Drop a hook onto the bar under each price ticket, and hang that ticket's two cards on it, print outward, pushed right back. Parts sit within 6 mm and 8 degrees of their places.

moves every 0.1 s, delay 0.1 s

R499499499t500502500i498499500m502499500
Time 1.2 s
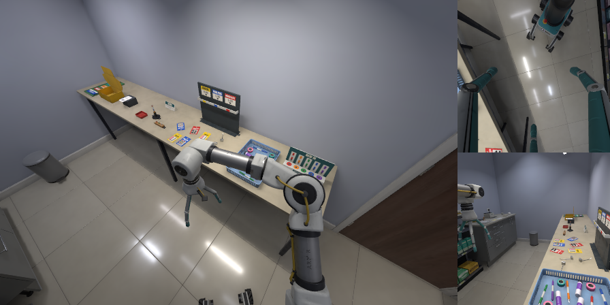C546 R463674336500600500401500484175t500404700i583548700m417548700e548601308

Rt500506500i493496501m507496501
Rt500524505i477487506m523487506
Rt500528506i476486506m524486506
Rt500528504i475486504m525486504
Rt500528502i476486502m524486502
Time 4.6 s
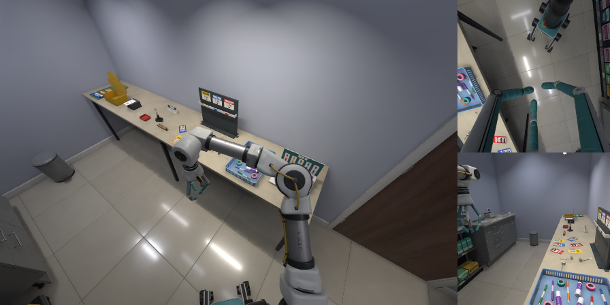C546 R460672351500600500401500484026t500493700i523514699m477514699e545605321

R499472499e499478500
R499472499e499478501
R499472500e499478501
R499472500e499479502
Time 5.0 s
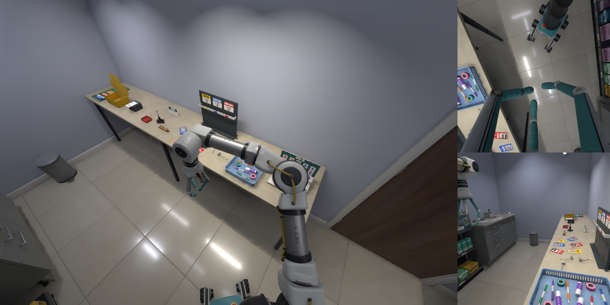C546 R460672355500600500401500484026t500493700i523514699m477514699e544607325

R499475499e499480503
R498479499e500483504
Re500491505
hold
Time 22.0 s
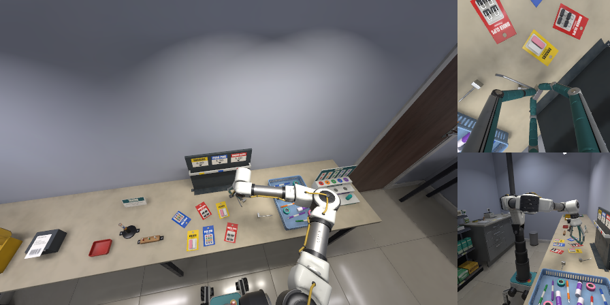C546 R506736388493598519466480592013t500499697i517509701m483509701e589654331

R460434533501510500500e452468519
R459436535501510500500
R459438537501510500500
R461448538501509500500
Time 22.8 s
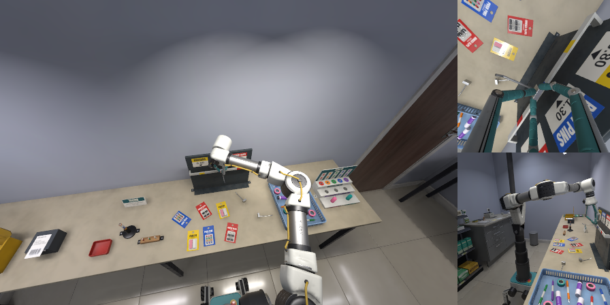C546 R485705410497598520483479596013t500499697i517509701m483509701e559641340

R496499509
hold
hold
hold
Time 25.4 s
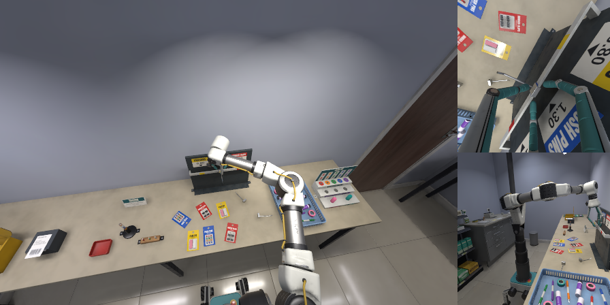C546 R484711414497598522484478596039t500486701i529516700m473515700e558644340

Rt500507498i494497499m504499499
hold
hold
hold
R503494493500496499500
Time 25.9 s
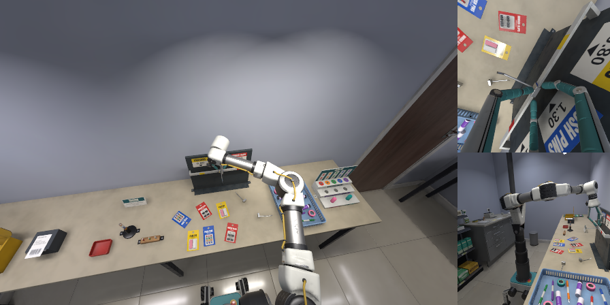C546 R484711414497598522484478596028t500493700i524513699m476514700e558644340

R508491487499490498500
R517489481498477494500
R526491479497463491500
R531499479496450488500e526498494
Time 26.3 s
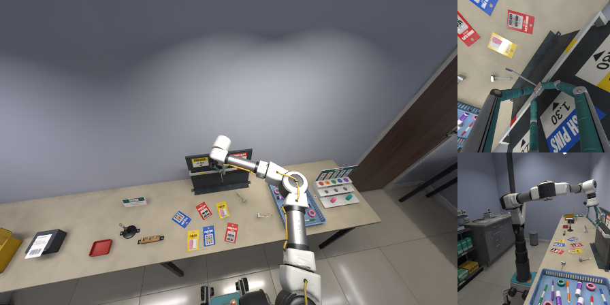C546 R488708410497598520466480592028t500493700i524513699m476514700e563643339

R533507480495441487500e526501494
R533515481494436487500e525505494
R531521481493433487500e522509495
R529527482493431488500e520514496
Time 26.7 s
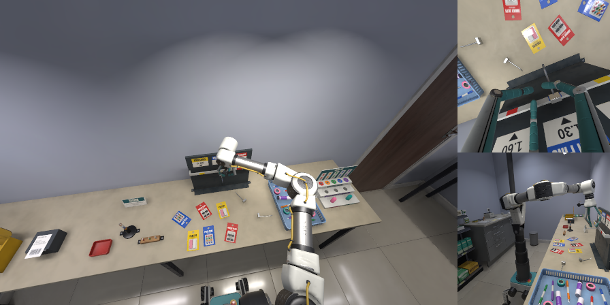C546 R498712404500599514416492553028t500493700i524513699m476514700e571643338

R527532482492431489500e517517497
R525535483491431491500e517518496
R524537484491431492500e513519498
R522538484490431494500e511518498
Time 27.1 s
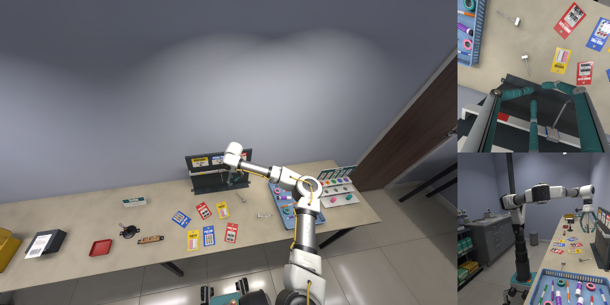C546 R506721399503600507400503493028t500493700i524513699m476514700e575647337

R521540485490431495500
R520541487489431496500
R519541489489431497500
R518541491488431499500e500521501
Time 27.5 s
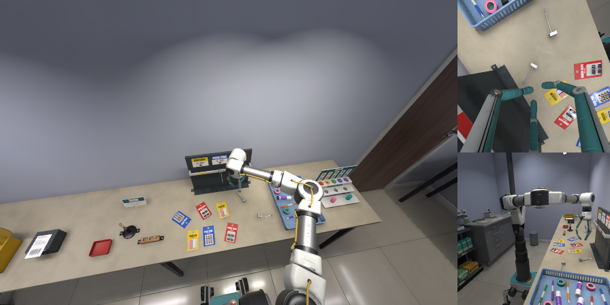C546 R513735394506600498437503422028t500493700i524513699m476514700e579654336

R516541493488431500500e497521502
R515541495487431502500e495521502
R513539498487432503500e491520503
R512535500487437504500
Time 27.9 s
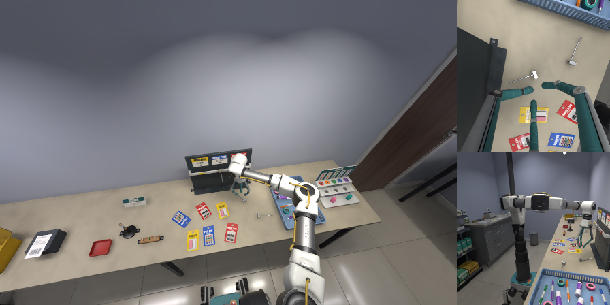C546 R519748392510599490504490401028t500493700i524513699m476514700e578660337

R509530503488444504500
R507524503490457504500
R505518503493469503500
R502511502496481502500
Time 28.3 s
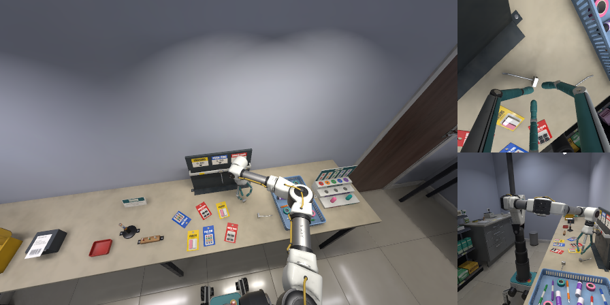C546 R521756393512598484550480415028t500493700i524513699m476514700e574665337

hold
R500502500
R500500499500498500500
hold
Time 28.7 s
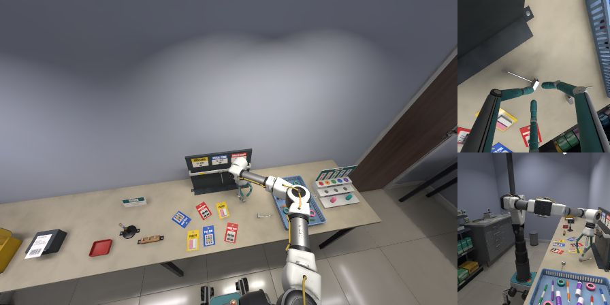C546 R522758393513598483560479423028t500493700i524513699m476514700e573667338

hold
hold
R500507498500497500500
R501515497501495500500
R501524497500495500500
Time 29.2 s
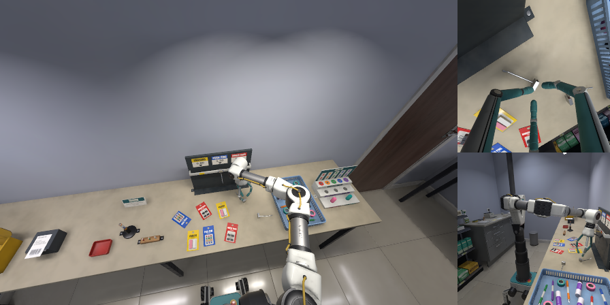C546 R522759393513598484561479424028t500493700i524513699m476514700e573668338

R501526498e496512500
R500523499
R499518499
R499511499
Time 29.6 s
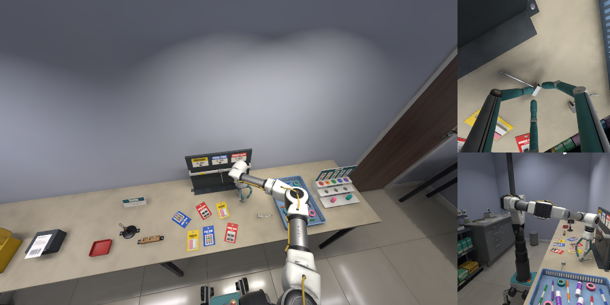C546 R523767393514598484564479426028t500493700i524513699m476514700e572671338

hold
hold
R499500499
hold
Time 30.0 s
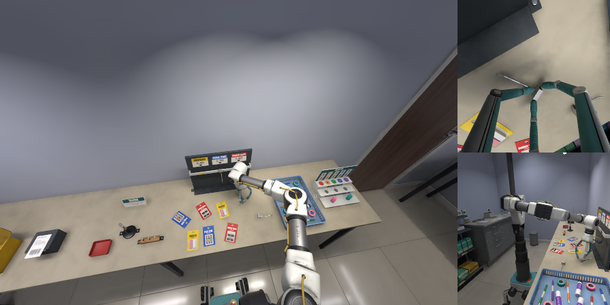C546 R523769393514598484564479426028t500493700i524513699m476514700e571671338

hold
hold
Rt500505498i490495500m510494500
Ri489494499m511493499
Ri488494499m512493499
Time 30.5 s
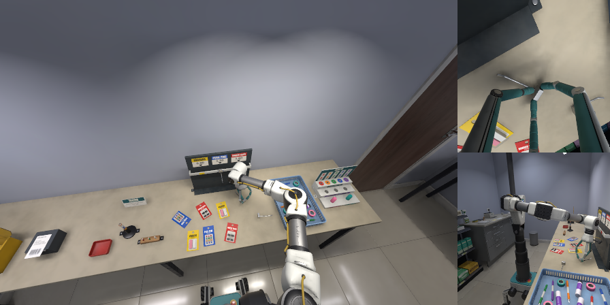C546 R523769393514598484564479426016t500497698i518510700m482509700e571671338

Ri486493497m514493497
Rt500502499m514495496
Rt500503499i487495496
Rt500505499i487496496m514497496
Rt500506499
Rt500507498
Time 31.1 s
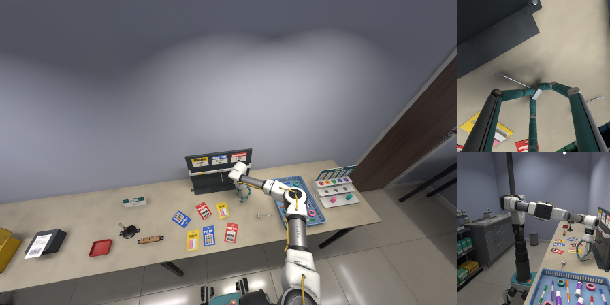C546 R523769393514598484564479426013t500498698i517508700m483507700e571671338

hold
hold
R499491499502505499500
R499482499503511498500
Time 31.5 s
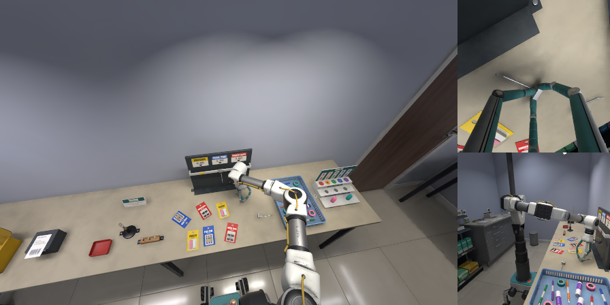C546 R523769393514598484564479426013t500499698i517508700m483508700e571671338

R498470501506525497500
R498462502509538496500e510481499
R497457504511552496500e512479498
R496454505513561496500e512477498
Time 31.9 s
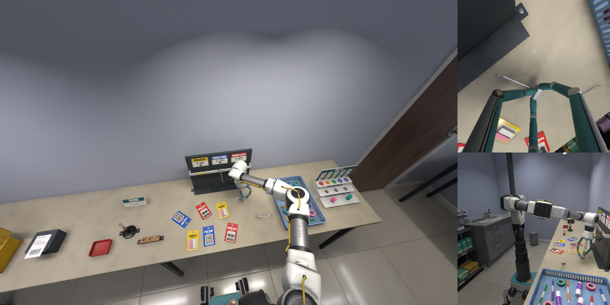C546 R522761394513598487542483411013t500499698i517508700m483508700e575666337

R496453507513567496500e511478497
R495453507513569497500e510479497
R496453508513570498500e512480495
R495453508512570499500e509480496
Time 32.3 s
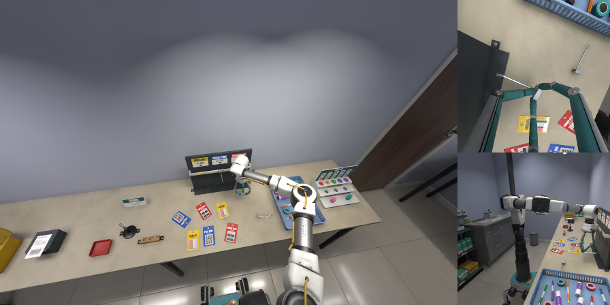C546 R521748397509599493475496403013t500499698i517508700m483508700e578660336

R496454508512570501500e508481497
R495453509511571502500e509481495
R495454509511571504500e508483496
R495454509510571505500e506482496
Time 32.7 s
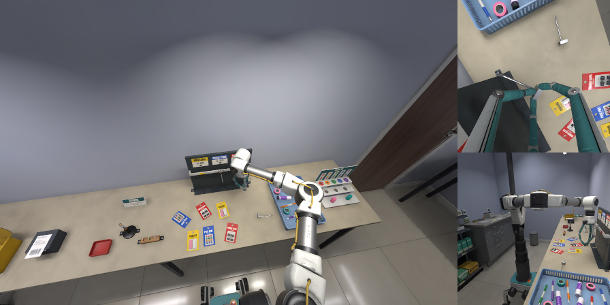C546 R519734400506600500416505446013t500499698i517508700m483509700e581653335

R495454510510571506500e504483497
R495455511509571507500e504483496
R494456512509571509500e502483497
R494457513508570510500
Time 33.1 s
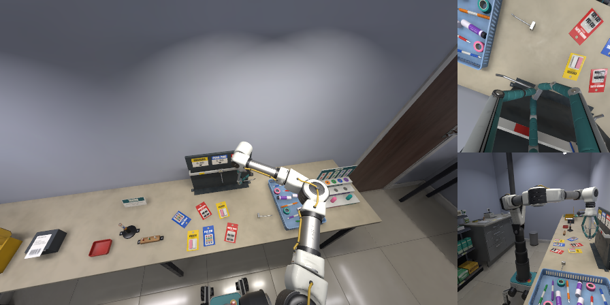C546 R518720404503600508402501517013t500499698i517508700m483509700e582648334

R494460515508570512500
R494463517507569513500
R493469520506564514500
R493477523505556513500e493495502
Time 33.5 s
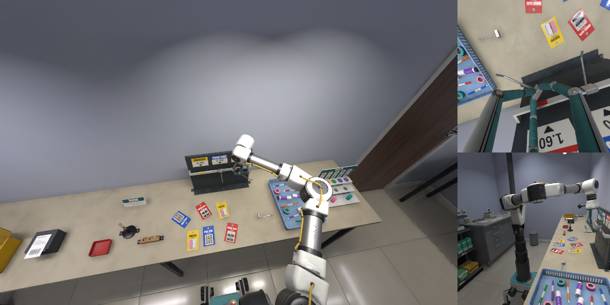C546 R516708409499599515439487578013t500499698i517508700m483509700e582644333

R494487523504541510500e490497504
R495495521503527506500e488499505
R496500515502515503500
hold
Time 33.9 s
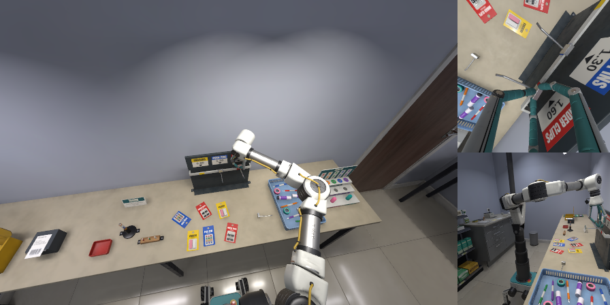C546 R514705417497598520479480596013t500499698i517508700m483509700e578643335

hold
hold
hold
hold
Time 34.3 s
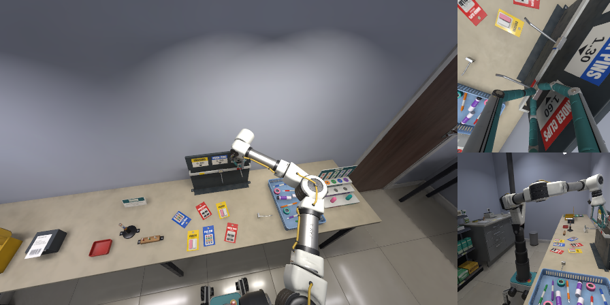C546 R514705419497598521484479596013t500499698i517508700m483509700e578643335

hold
R499500499499501500500
R499501498498501500500
R499503498498502500500
R499504498
R499505498499501500500
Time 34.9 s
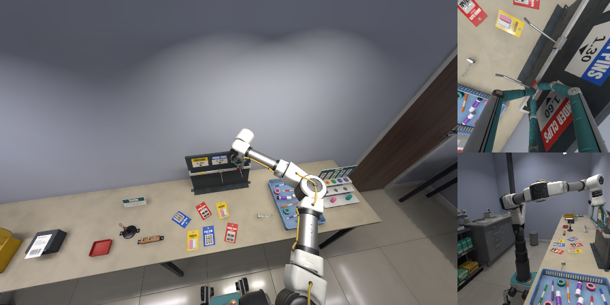C546 R514706419497598519485480597013t500499698i517508700m483509700e577644335

R500505498
R499506499
R499506499
R499506499
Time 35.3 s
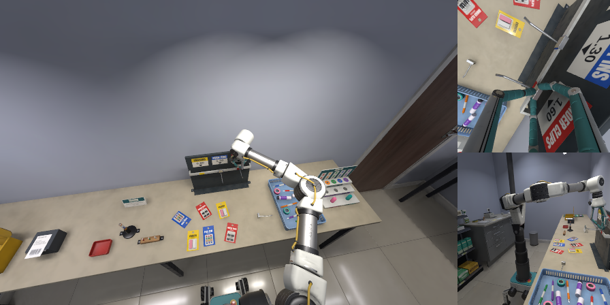C546 R514708419497598519485481597013t500499698i517508700m483509700e577645336

R499505499
R499504498
hold
hold
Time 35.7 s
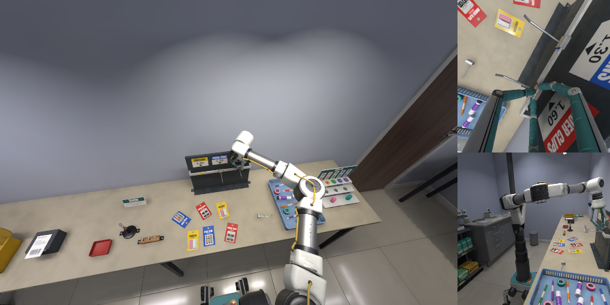C546 R514710419497598519485481597013t500499698i517508700m483509700e577646336

hold
hold
Rt500495502i510506500m490506500
Rt500493503m491505500
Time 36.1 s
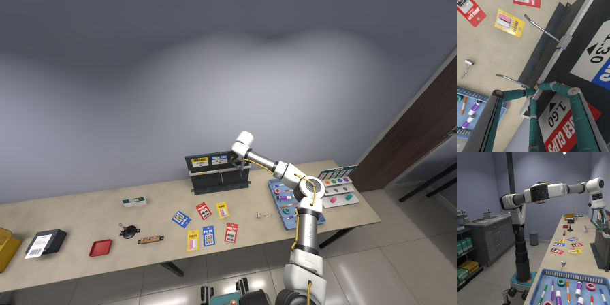C546 R514710419497598519485481597015t500498698i518509700m482509700e577646336

Rt500491503i510505499m490505499
Rt500498501i503502500m497502500
Rt500502499i498500500m501500500
Ri496500500m503499500
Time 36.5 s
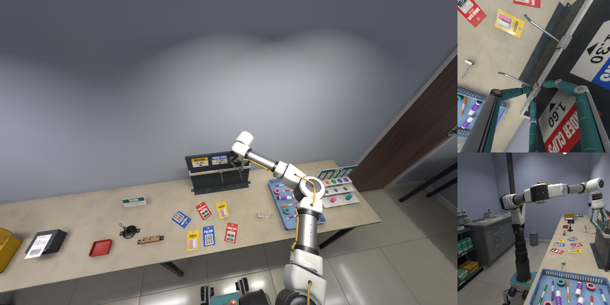C546 R514710419497598519485481597032t500492701i526514700m474514700e577646336

hold
hold
hold
R501495491500499499500m501500500
R503492481500497499500
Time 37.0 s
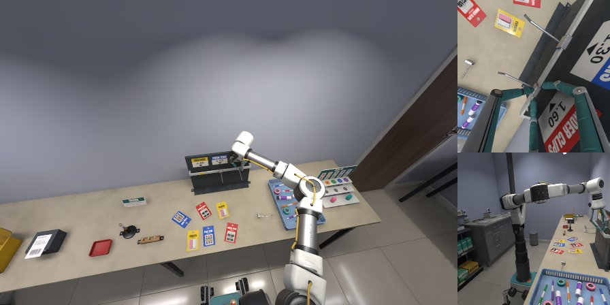C546 R514710418497598519485481597027t500493700i524514700m476513700e577646336

R507489465499491499500
R512490451499483499500e540496481
R518498440498473499500e551500474
R524509433497464499500e556505469
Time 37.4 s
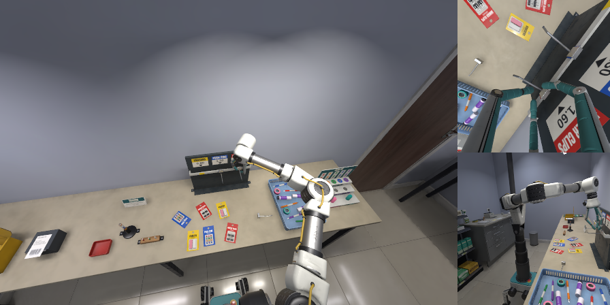C546 R517708406496598518471482594027t500493700i524514700m477513700e588645331

R528523433496458499500
R532535437497454499500
R534545444497454500500
R535552450498454501500
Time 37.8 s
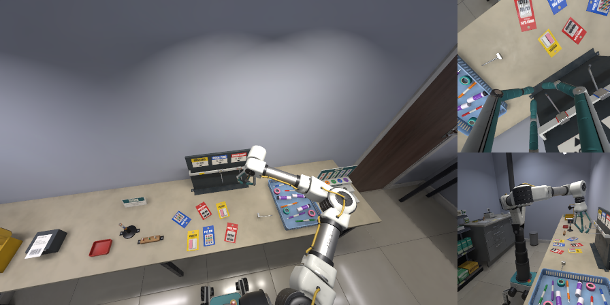C546 R526717387490599512432484572027t500493700i524514700m477513700e605650321

R535557456499456502500
R536561460500457502500
R536563463500460502500e533524463
R536564466501462503500e529521464
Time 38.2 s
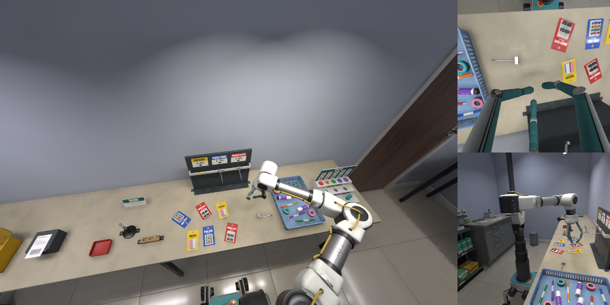C546 R537735374484599505408483535027t500493700i524514700m477513700e616659309

R532560470501467503500e523516470
R528554475501472503500
R521543481501480502500
R514531487501487501500
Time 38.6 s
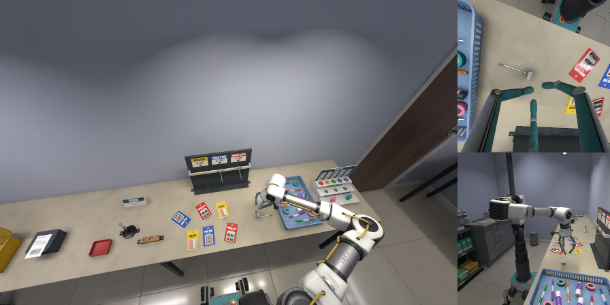C546 R545751367480598501402480507027t500493700i524514700m477513700e621662303

R508519492501493501500
hold
hold
hold
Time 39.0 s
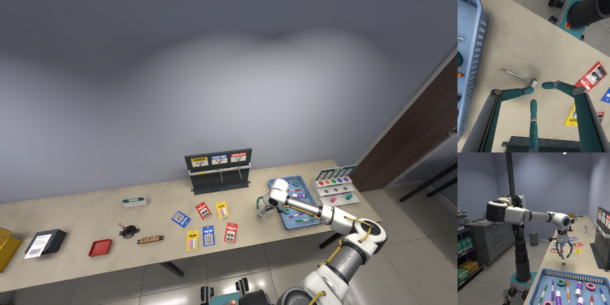C546 R548757364479598500402479498027t500493700i524514700m477513700e624664299

R499499499
R499499499
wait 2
R500507499500499499500
R501516499500498499500
R501524498
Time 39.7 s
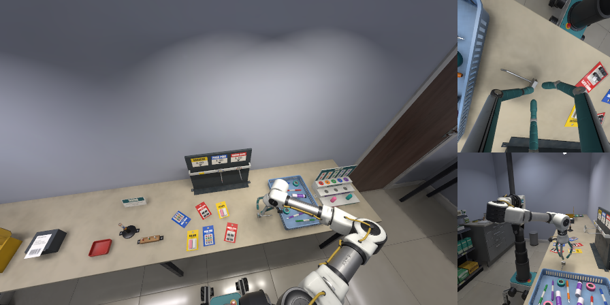C546 R548759364480598499402480497027t500493700i524514700m477513700e623664300

R500527498
R499524498
R499519499
hold
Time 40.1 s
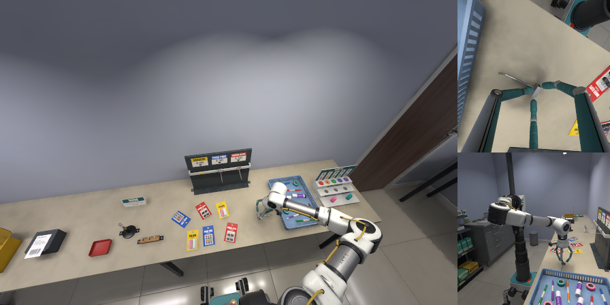C546 R548767364480598499402480496027t500493700i524514700m477513700e622667301

R499505499
hold
hold
hold
hold
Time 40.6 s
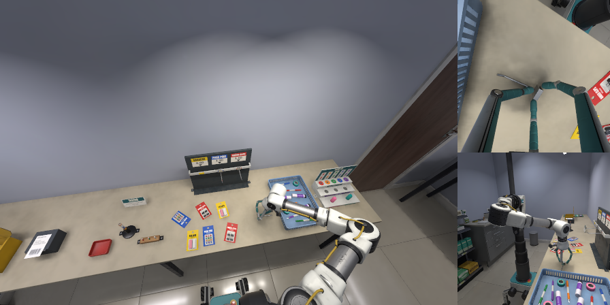C546 R548768364480598499402480496027t500493700i524514700m477513700e622668301

hold
Rt500505498i488493499m512493499
hold
Ri488493498m512493498
R500499499i486494496m515494496
Rt500503498
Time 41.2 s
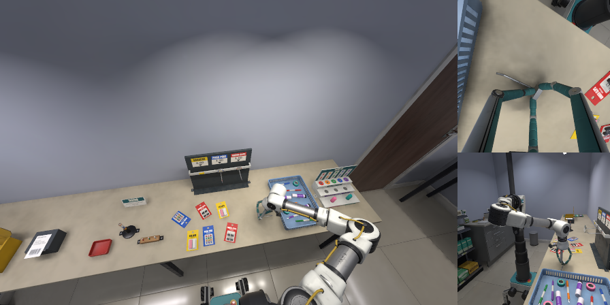C546 R548768364480598499402480496014t500497698i518508700m483508700e622668301

Rt500504497i486495496m514496496
Rt500505497
Rt500506497
Rt500507498
hold
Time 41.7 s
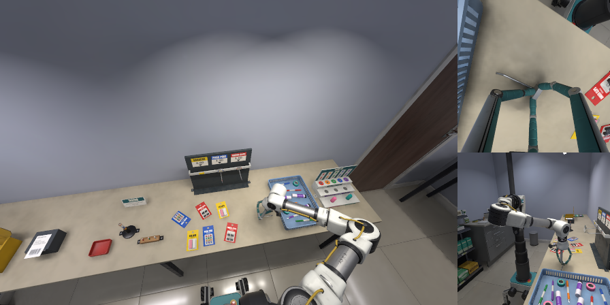C546 R548768364480598499402480496013t500498697i518508700m484507700e622668301

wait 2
R495491499500501500500
R490482500500504500500
R478469501500509499500
R467459502499514498500
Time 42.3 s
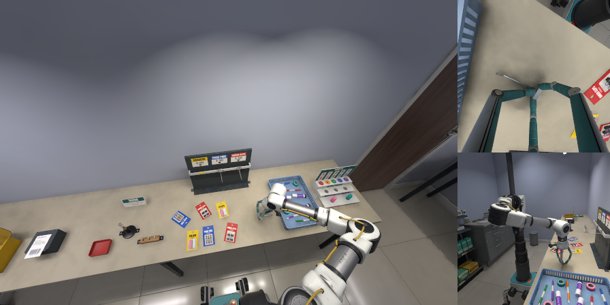C546 R547766364480598500402480498013t500499697i518508700m484508700e622667301

R453452505499520498500e483488523
R443448507499525498500e476485531
R436447508499528498500
R433447509499530498500
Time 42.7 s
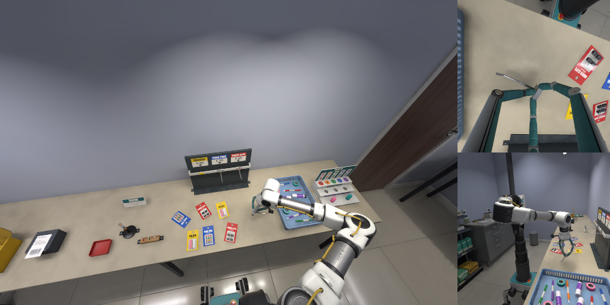C546 R533753367482598503404482519013t500499697i518508700m484508700e615664310

R432448511499530498500
R431449513500530498500
R431450515500530499500e449479541
R430452517501531499500e445477539
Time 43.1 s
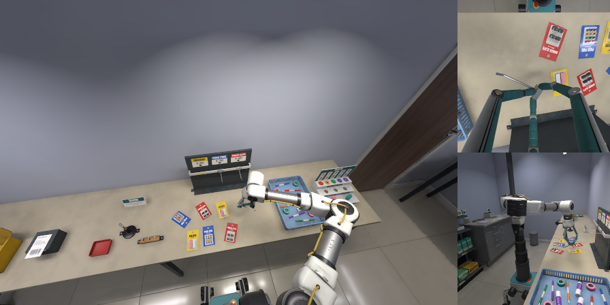C546 R513738371486599507414484548013t500499697i518508700m484508700e602659323

R430453520501530500500e440476537
R430454522501530500500e435477534
R431456525501529500500e433478530
R431457529502529501500e430479526
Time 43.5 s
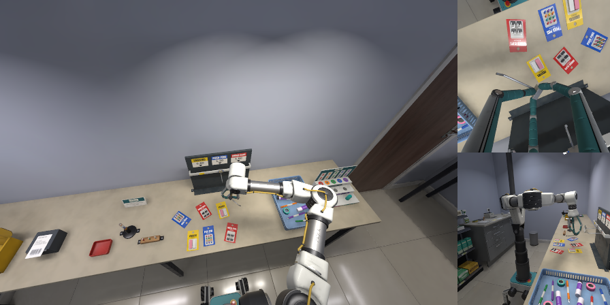C546 R496726376489599511430484570013t500499697i518508700m484508700e587653332

R432460532503528501500e426479522
R433462536503528501500e424479517
R434465540503526501500
R437469544503525502500
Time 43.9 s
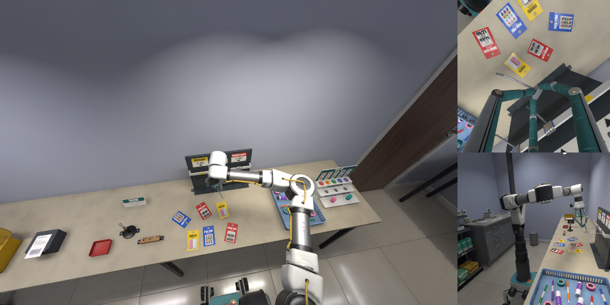C546 R476713386493599515454483587013t500499697i518508700m484508700e565646339

R444476545503521502500
R454484544503517502500
R467492538503512501500
R479498530
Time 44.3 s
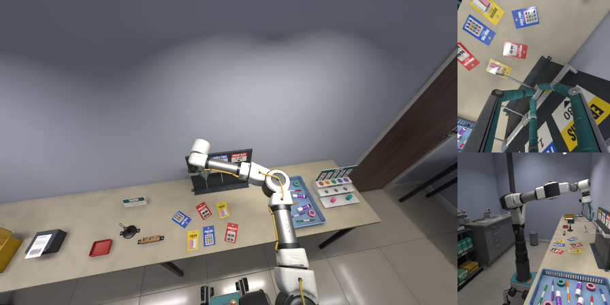C546 R457705402496598519478481596013t500499697i518508700m484508700e537643341

R489500519
hold
R498499503501501500500
hold
